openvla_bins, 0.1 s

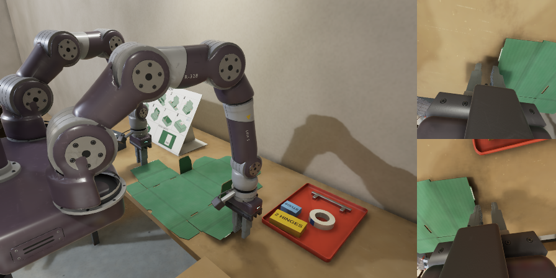R 97 265 797, 0 91 41, 69 30 -66, 22. L -282 93 1158, -2 90 43, 68 32 -65, 22. Base. Camera 1396, 2 -91 -41

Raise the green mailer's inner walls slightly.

127 122 127 128 128 128 65 130 123 124 128 128 128 65 128 128 128
